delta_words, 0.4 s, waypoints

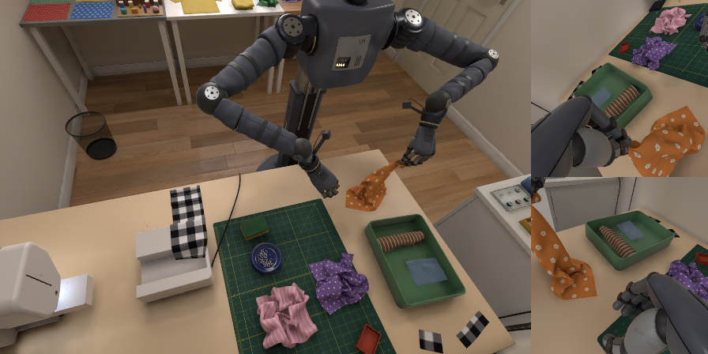R 288 785 550, 25 91 34, 70 7 -71, 34, tips 15 22 124, 21 72 126, 4 71 126, -12 72 122, -28 74 109. L 572 712 619, -12 99 1, 11 0 99, 0, tips 12 -44 125, 22 -50 125, 4 -53 127, -13 -47 121, -28 -49 110. Base. Camera 1677, 6 81 58, 100 -8 0

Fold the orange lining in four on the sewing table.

R right 0 open 1t500500500i500500500m500501500r500500500l500500500 L left 8 up 24 near 4 cw 1 tipleft 1t506471485i497517492m501512494r500499500l500500500 B500500500
